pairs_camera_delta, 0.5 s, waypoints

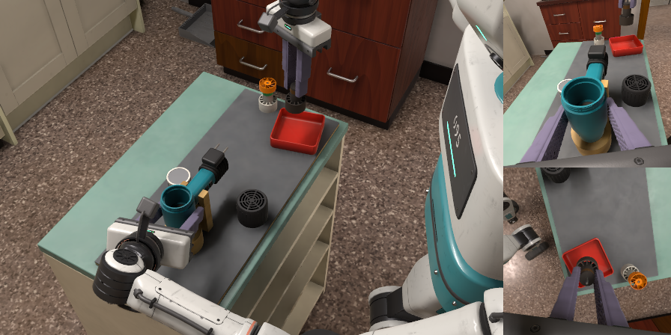R 89 -165 1166, 3 66 75, -63 -57 53, 23. L -130 80 1047, 21 -28 94, 97 17 -17, 59. Base. Camera 1721, -3 -66 -75

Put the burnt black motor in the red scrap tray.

R: position x=+13 y=+19 z=+42 rotation rx=+0.5 ry=+1.3 rz=+1.2 grip=-23 | L: position x=+1 y=+1 z=-1 rotation rx=-0.1 ry=+0.4 rz=-0.2 grip=-10 | base forward=+0 left=+0 turn_left=+0.0
